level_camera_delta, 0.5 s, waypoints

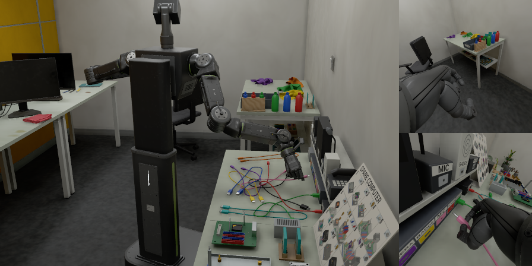R 431 758 1625, 42 91 -3, -8 1 -100, 0, tips 17 31 89, 16 47 92, 6 38 53, -8 36 47, -18 35 43. L -243 550 2526, 45 87 -21, -41 0 -91, 20, tips 14 -17 91, 14 -62 91, 5 -36 62, -8 -34 55, -18 -33 50. Base. Camera 812, -1 31 95, 100 2 0

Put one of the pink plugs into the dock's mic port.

R518537493500505500500t502521486i506477479m500500500r500501500l500499500 L500500500500500500500t500500500i500500500m500500500r500500500l501500499 B500500500
